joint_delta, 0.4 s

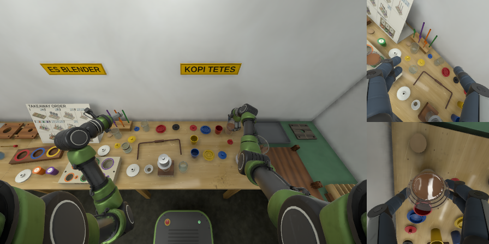R joints 16 34 56 23 -57 142, 714 -362 90, 0 0 -100, -96 -27 0, 65, tips 0 -43 145, 12 40 146, -12 40 146. L joints 29 3 139 43 -86 109, 525 365 364, 63 25 -73, 59 -77 25, 106, tips 0 62 146, 12 -61 147, -12 -60 147. Torso joints 676. Base. Head 0 52. Camera 110 0 896, 62 0 -79, 0 -100 0

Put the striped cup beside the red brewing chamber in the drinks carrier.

R486454687480368550485t500509499i500492499m500492499 L501499501501500500501t500500500i500499500m500500500 B500500500
